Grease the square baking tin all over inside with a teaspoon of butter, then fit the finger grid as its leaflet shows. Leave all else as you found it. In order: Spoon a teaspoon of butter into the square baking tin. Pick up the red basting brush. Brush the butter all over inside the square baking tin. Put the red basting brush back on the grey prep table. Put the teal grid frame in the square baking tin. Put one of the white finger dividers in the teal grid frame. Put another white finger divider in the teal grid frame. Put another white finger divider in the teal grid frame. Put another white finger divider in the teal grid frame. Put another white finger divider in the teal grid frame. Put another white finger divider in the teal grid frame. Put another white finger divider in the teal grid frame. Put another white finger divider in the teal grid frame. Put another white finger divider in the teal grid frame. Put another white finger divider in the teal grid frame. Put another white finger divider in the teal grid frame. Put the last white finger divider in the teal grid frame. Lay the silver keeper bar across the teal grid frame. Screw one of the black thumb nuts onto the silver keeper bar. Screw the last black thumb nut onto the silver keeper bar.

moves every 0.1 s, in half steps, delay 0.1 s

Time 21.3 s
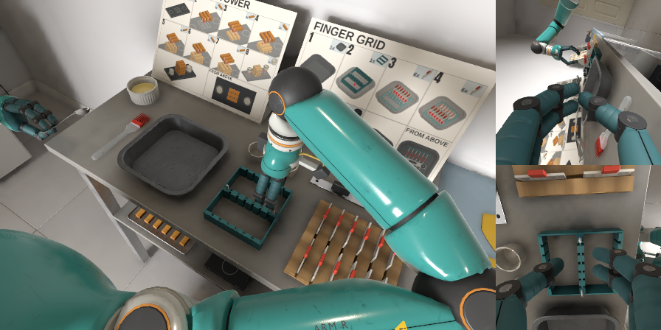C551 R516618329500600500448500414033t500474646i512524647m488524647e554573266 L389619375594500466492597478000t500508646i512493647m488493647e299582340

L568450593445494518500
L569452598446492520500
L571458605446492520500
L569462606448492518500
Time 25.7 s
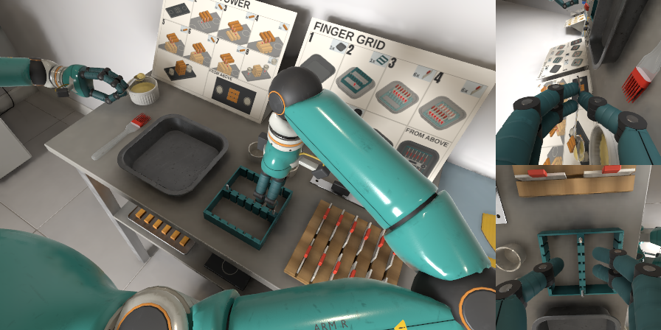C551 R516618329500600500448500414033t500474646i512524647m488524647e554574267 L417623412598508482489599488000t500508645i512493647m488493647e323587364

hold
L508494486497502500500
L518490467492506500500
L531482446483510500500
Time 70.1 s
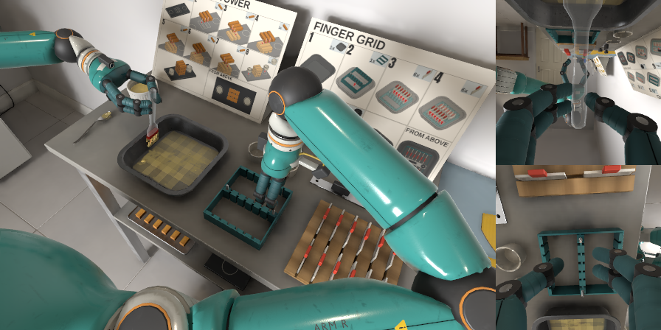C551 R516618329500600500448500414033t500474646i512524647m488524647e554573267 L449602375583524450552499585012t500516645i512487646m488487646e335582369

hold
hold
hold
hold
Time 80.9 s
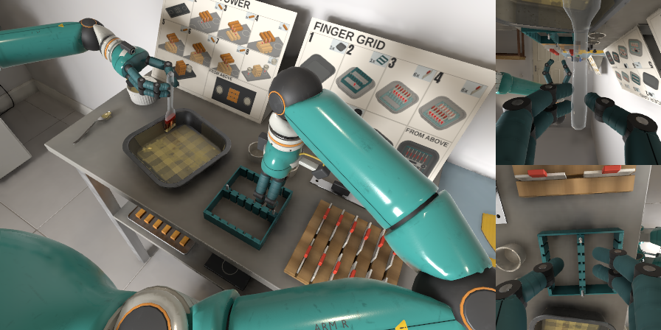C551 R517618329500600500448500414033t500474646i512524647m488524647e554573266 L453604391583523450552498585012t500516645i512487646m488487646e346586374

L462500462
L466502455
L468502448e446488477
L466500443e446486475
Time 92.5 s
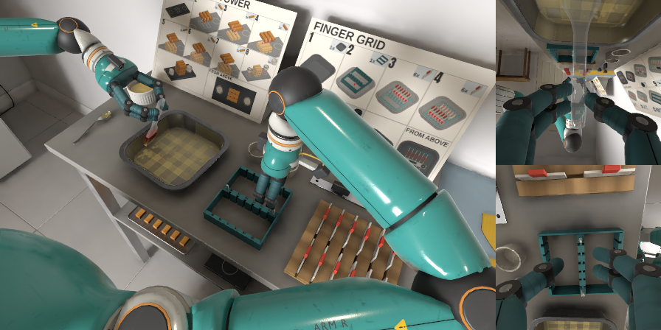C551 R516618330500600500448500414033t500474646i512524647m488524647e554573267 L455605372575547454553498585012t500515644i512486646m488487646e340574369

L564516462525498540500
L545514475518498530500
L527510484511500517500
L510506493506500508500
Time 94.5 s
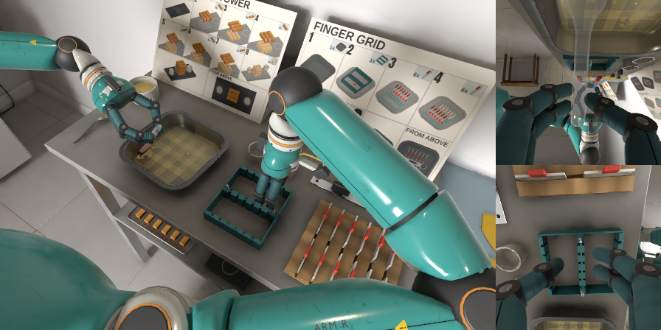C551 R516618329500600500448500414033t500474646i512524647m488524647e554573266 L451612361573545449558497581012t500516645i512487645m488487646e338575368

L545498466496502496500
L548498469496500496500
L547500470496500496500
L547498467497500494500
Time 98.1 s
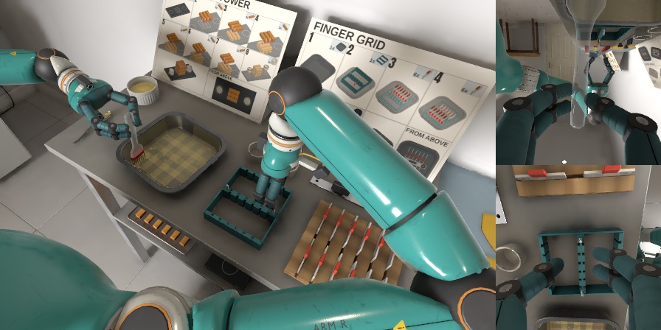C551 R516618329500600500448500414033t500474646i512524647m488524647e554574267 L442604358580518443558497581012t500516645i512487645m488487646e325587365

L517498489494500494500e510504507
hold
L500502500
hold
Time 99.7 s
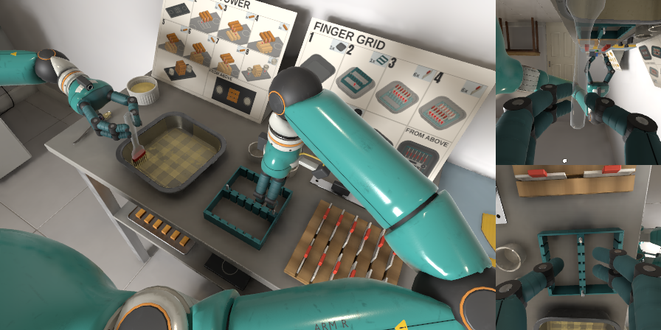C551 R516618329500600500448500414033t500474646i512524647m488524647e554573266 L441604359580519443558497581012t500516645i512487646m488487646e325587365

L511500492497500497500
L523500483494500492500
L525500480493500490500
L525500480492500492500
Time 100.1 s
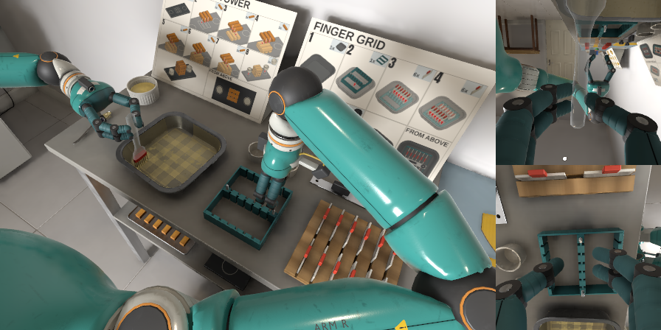C551 R517618329500600500448500414033t500474646i512524647m488524647e554573266 L443604357581515443558497581012t500516645i512487645m488487646e325588365

L523500483493500493500
L508498494497500497500
L490500507503500503500
L477500514506500508500
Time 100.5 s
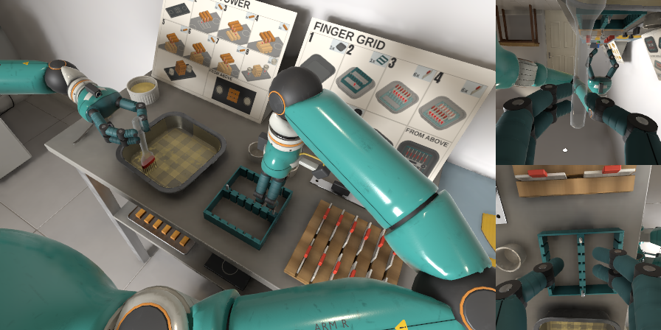C551 R517618329500600500448500414033t500474646i512524647m488524647e554573266 L447604355581511442558497581012t500516645i512487645m488487646e328591367

L473500518507500510500e484474487
L472502520507500510500e489474489
L477502520506500508500
L499500524
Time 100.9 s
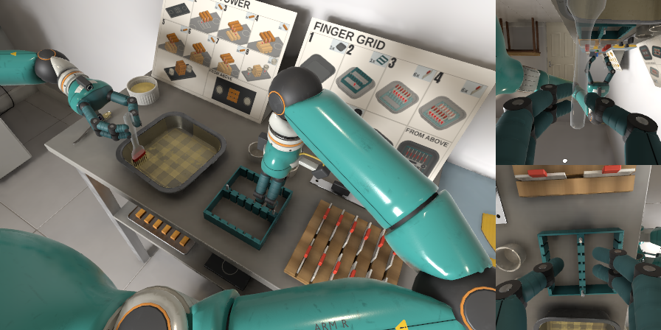C551 R516619329500600500448500414033t500474646i512524647m488524647e554573266 L441604359580519443558497581012t500516645i512487645m488486646e325587365

L521498533
L535500544
L541500558
L541500569
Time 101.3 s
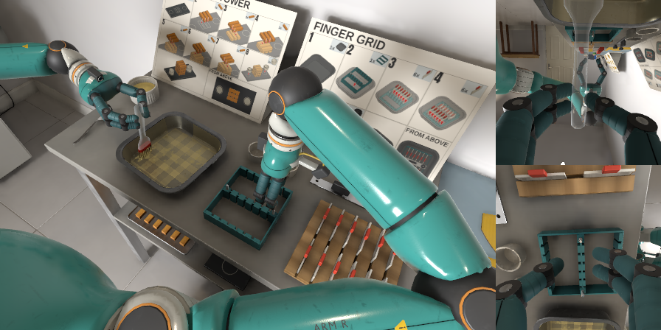C551 R516618329500600500448500414033t500474646i512524647m488524647e554573267 L446604367580521443559497581012t500516645i512487645m488487646e330587368

L542500576503500503500
L541498578e575498524
L537498576501498504500
L523500568
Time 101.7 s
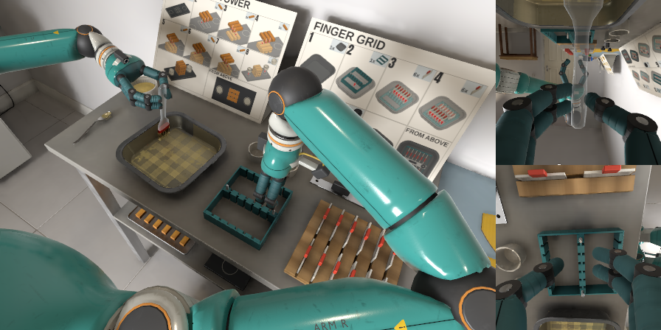C551 R517618329500600500448500414033t500474646i512524647m488524647e554574267 L454604384579523443559497581012t500516645i512487645m488487646e345588374

L508500554501498501500
L499500544
L499500535
L511502523
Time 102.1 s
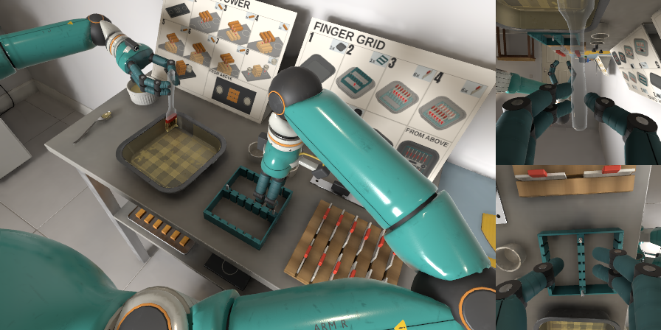C551 R516618329500600500448500414033t500474646i512524647m488524647e554574267 L456604395579524444558497581012t500516645i512486646m488487645e355589376

L527500510499500499500
L535498499500500497500
L537498492500500497500
L533498487497500494500
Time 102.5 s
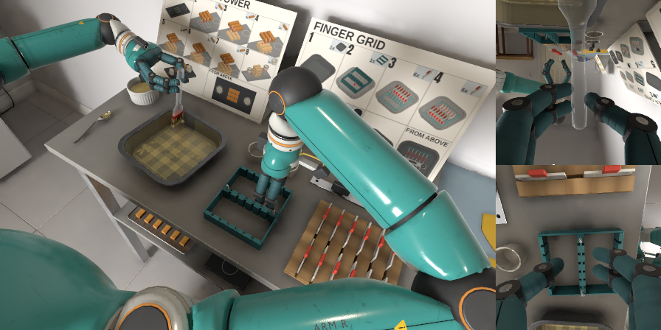C551 R517618329500600500448500414033t500474646i512524647m488524647e554574267 L462604397580523444558497581012t500516645i512486646m488487645e362591376

L530500484496500493500
L527500482494498492500
L528498480493500490500
L527500482494500489500
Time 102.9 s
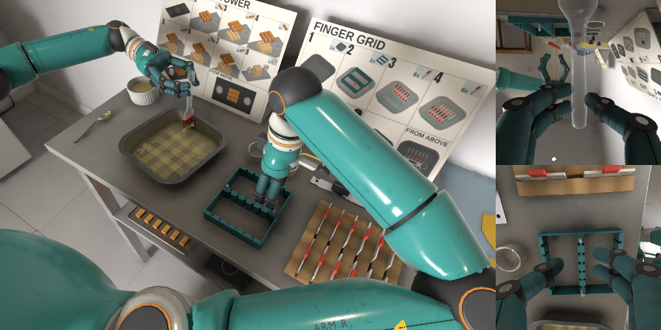C551 R516618329500600500448500414033t500474646i512524647m488524647e554574267 L468603393581516443558497582012t500516645i512486646m488487645e365593377

L523500486496500490500
L504500499499500499500
L484500513504500504500
L473500518507500507500i500522489m500524488
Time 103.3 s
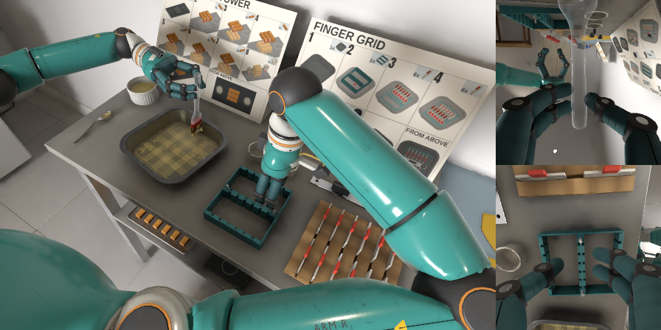C551 R517618329500600500448500414033t500474646i512524647m488524647e554574267 L471603391581512443558497581012t500516645i512486646m488487645e366596377

L475502517507500510500
L483500511
hold
hold
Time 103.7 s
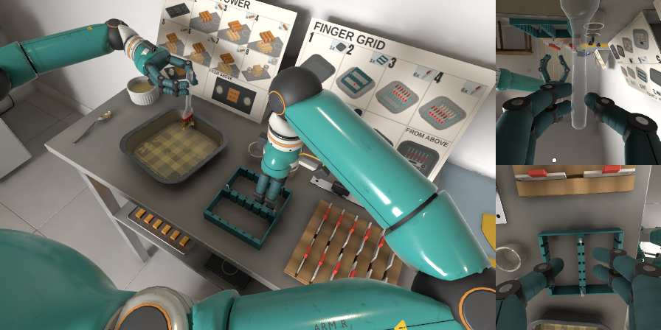C551 R516618329500600500448500414033t500474646i512524647m488524647e554574267 L467603394580518443558497581012t500516645i512487645m488487645e365593377

hold
L490502507503500503500e500486500
L477502514504500507500e492484497
L469498514e484492499
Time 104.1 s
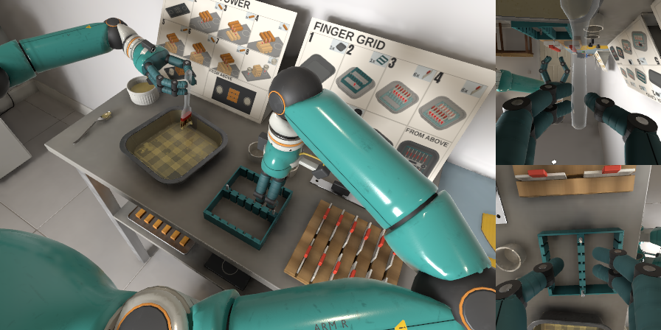C551 R517618329500600500448500414033t500474646i512524647m488524647e554573267 L465604395580520444558497581012t500516645i512487645m488487645e364592377

L466500511503500503500e480496500
L465500507503500503500e473494499
L469500500e472494497
L487500499
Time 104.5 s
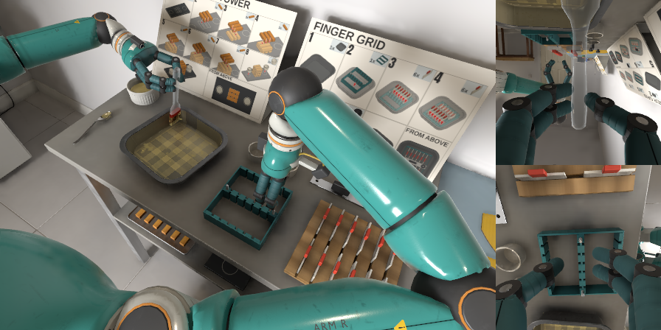C551 R516618329500600500448500414033t500474646i512524647m488524647e554574267 L458604397580523444558497581012t500516645i512487645m488487645e360590376

L507500501
L524502501
L533500499499500499500
L535498493497500497500
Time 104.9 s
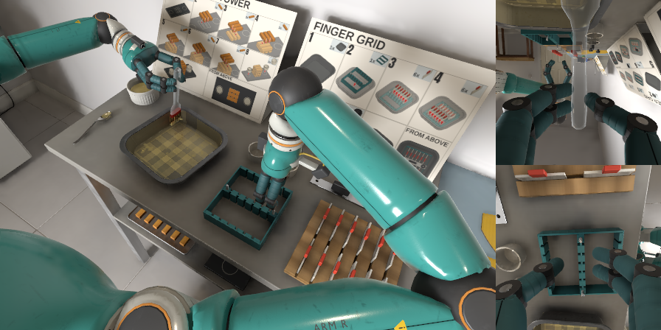C551 R517618329500600500448500414033t500474646i512524647m488524647e554574267 L461604397580523444558497581012t500516645i512487645m488487645e362591376

L533498487499500496500
L530500484496500493500
L527500482494500492500
L528500480493500490500
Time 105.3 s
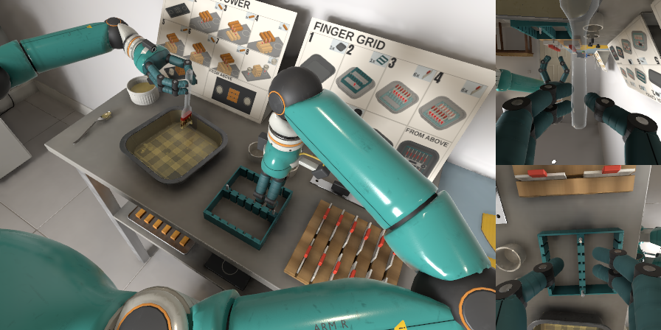C551 R516618329500600500448500414033t500474646i512524647m488524647e554574267 L467604394580518443558497581012t500516645i512487645m488487645e365592377

L527498482493500490500
L517500489496500493500
L506500497
L489500508503500503500
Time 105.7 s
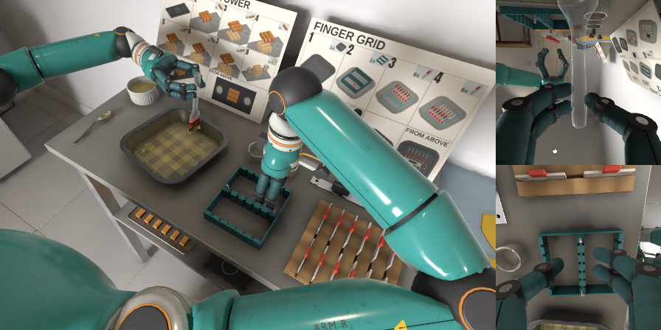C551 R517618329500600500448500414033t500474646i512524647m488524647e554574267 L472603391581512443558497581012t500516645i512487645m488487646e367595377

L477500517507500507500
L472500520507500510500
L472500520507500510500
L470500518507500507500
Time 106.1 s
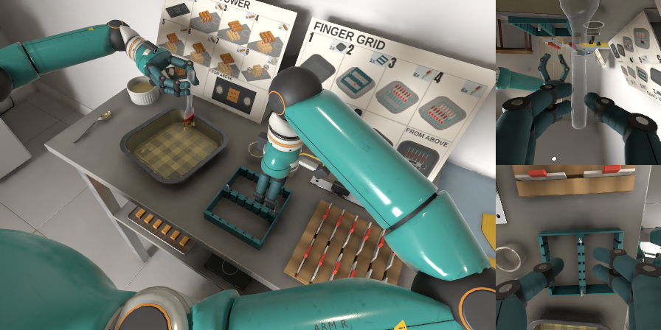C551 R516618329500600500448500414033t500474646i512524647m488524647e554574267 L467604395580518443558497581012t500516645i512487645m488487646e365593377

L470502516504500504500
L469502511503500503500
L466500506503500503500
L469500500e472488497
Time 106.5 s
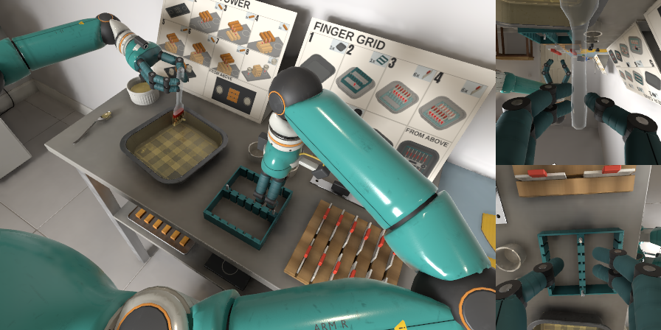C551 R517618329500600500448500414033t500474646i512524647m488524647e554574267 L460604398580523444558497581012t500516645i512487645m488487646e362591376

L477500497
L503500500
L525500503t500472485i500522490m500523489
L535500499499502499500
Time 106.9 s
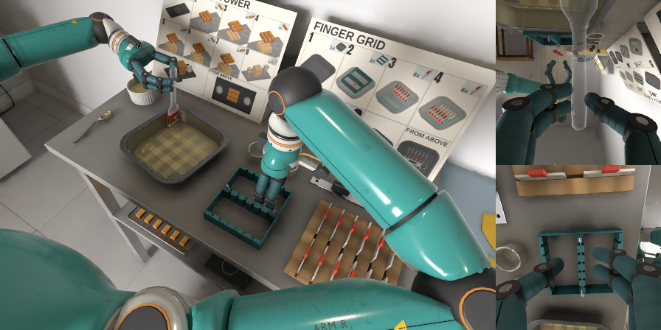C551 R516618329500600500448500414033t500474646i512524647m488524647e554573267 L458604397580523444558497581012t500516645i512487645m488487645e358590376

L534500494
L531500489497500497500
L530498484497498494500
L530500482494498492500
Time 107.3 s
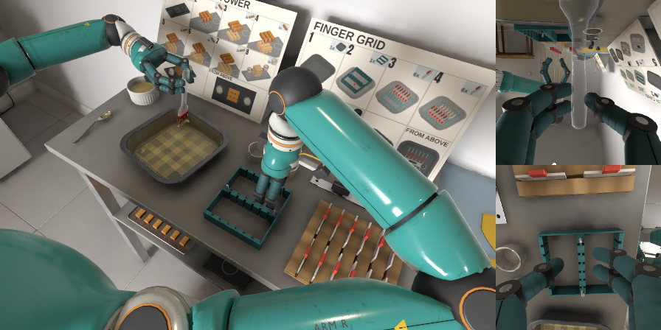C551 R516618329500600500448500414033t500474646i512524647m488524647e554573267 L465604396580521443558497581012t500515645i512486646m488487646e365591376

L525498480493500490500
L516500473494500492500
L503500466497500494500
L490498462501500501500
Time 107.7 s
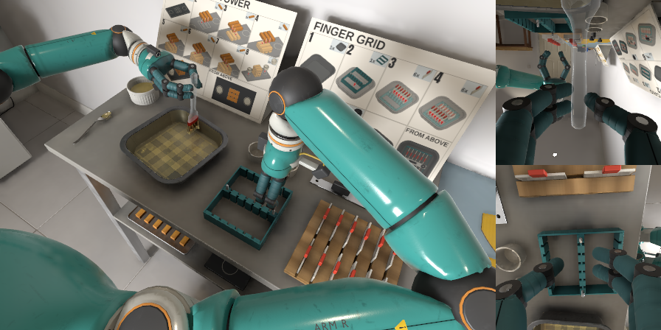C551 R517618329500600500448500414033t500474646i512524647m488524647e554573267 L470604390581514443558497581012t500515645i512487646m488487646e365594377

L484498456508500511500
L492498452517500525500
Re500500500 L501500451524500535500e490416487
L503504449531500542500
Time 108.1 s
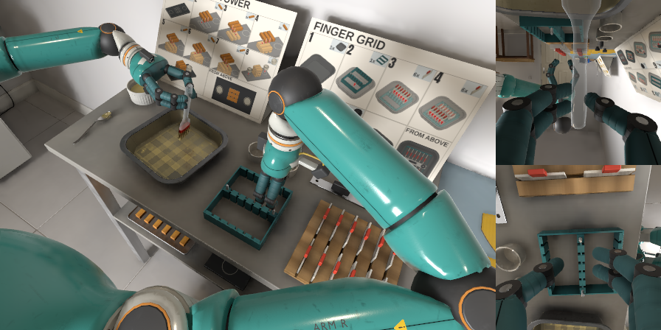C551 R516618330500600500448500414033t500474646i512524647m488524647e554573267 L468604381578528445558497581012t500515645i512487646m488487646e357588376

L503510449533500547500
L500516455530500544500
L499520462527500538500
L497516472520500528500
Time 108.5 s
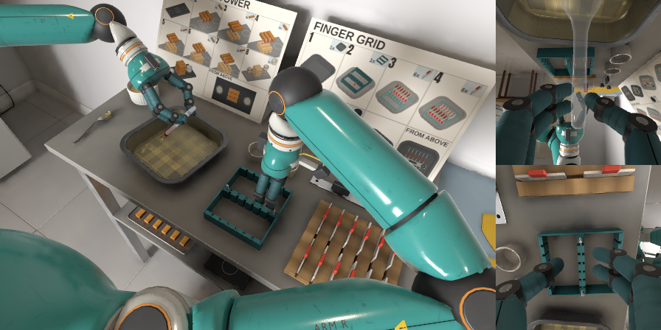C551 R517618329500600500448500414033t500474646i512524647m488524647e554573267 L468607370563563455559498581012t500515645i512487646m488487646e360569371

L497510483513500518500
L499506493
hold
L500500500
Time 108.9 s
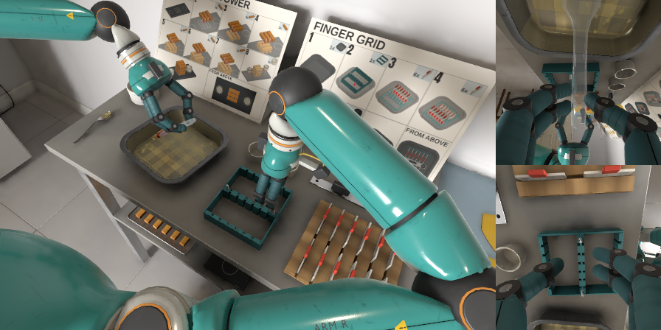C551 R516618329500600500448500414033t500474646i512524647m488524647e554573267 L467610367556573461559498581012t500515645i512487646m488487646e363561368

hold
hold
L500498492497502494500
L499496482490504487500
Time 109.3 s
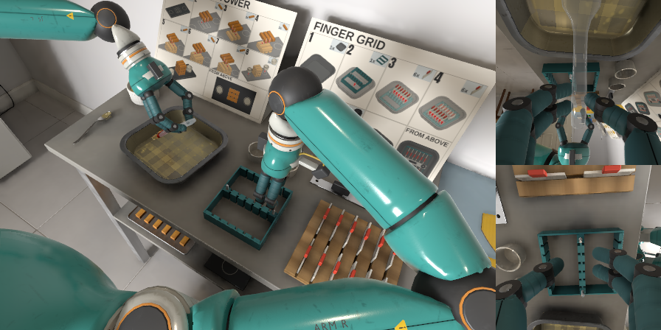C551 R517618329500600500448500414033t500474646i512524647m488524647e554573267 L467609367557572460560498580012t500515645i512487646m488487646e362562368

L497496472482506479500
L497498463477508472500
L494498463476508467500
L496502465476508470500
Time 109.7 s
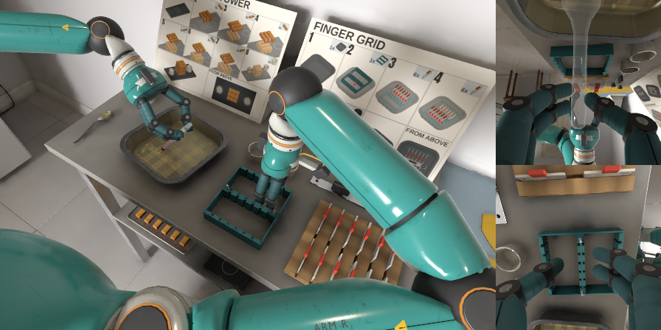C551 R516618329500600500448500414033t500474646i512524647m488524647e554573267 L467608360565556449563498578012t500515645i512487646m488487646e357569371

L499512470480506477500
L504520476487504484500
L514518477493502490500
L521512476494502494500e513512504
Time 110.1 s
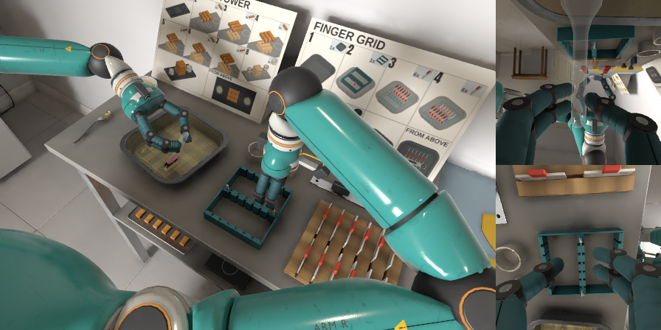C551 R516618329500600500448500414033t500474646i512524647m488524647e554573267 L467610354570539440565497576012t500515645i512487645m488487646e353581374

L517506472496500496500
L506502472497500497500
L484502490
L473502510500500500500
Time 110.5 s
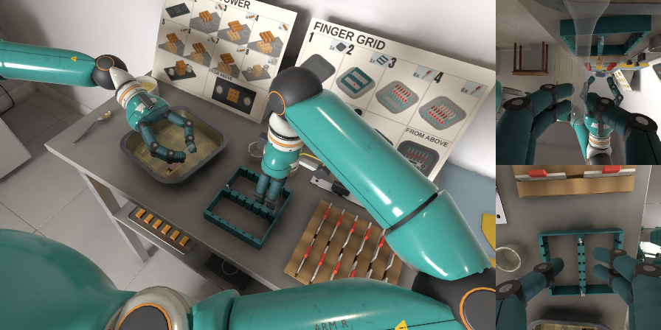C551 R517618329500600500448500414033t500474646i512524647m488524647e554573267 L470611348571536439566497575012t500516645i512487645m488486646e355582374

L484502507i500520491m500525488
L506502497
L523502497499500499500
L530500504
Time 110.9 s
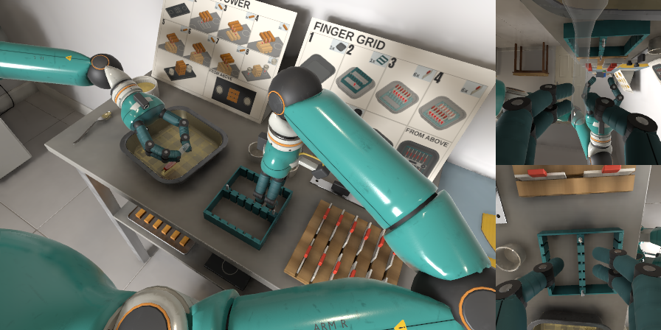C551 R516618329500600500448500414033t500474646i512524647m488524647e554573267 L468612349571536439566497575012t500516645i512487645m488487646e352582374

L518500507
L503498506499500499500
L486492503497500497500
L477482503497500494500
